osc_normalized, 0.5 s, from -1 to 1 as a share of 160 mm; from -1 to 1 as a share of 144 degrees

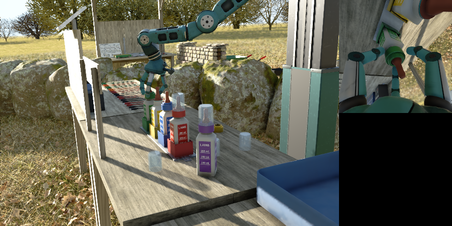R 550 -245 968, 28 -1 -96, 96 -2 28, 58, tips 0 -37 153, 33 19 153, -33 19 153. Base. Camera 967 1092 1250, -34 -90 -26, -93 37 -5

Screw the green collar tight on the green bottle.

[0.000, -0.005, 0.000, 0.002, 0.005, 0.437, 0.20, 0.000, 0.000, 0.000, 0.000, 0.000, 0.000, 0.000, 0.000, 0.000, 0.000, 0.000, 0.000]
